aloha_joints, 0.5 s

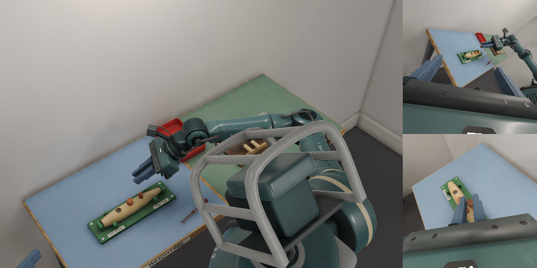R joints 80 39 -80 103 -94 43 -4, 521 0 109, 32 72 -62, 91 -41 0, 14. L joints 10 55 40 109 -67 93 -6, 389 376 247, 54 -76 -38, -63 -65 41, 110. Torso joints 262. Base. Camera -238 386 1087, 56 -45 -70, -63 -78 0
[0.174, 0.952, 0.702, 1.904, -1.175, 1.622, -0.102, 1.00, 1.398, 0.675, -1.404, 1.794, -1.641, 0.754, -0.066, 0.12, 0.262, 0.000, 0.000, 0.000]

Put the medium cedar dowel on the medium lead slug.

[0.174, 0.952, 0.703, 1.904, -1.175, 1.622, -0.102, 1.00, 1.340, 0.447, -1.406, 1.623, -1.535, 0.769, -0.309, 0.00, 0.262, 0.000, 0.000, 0.000]
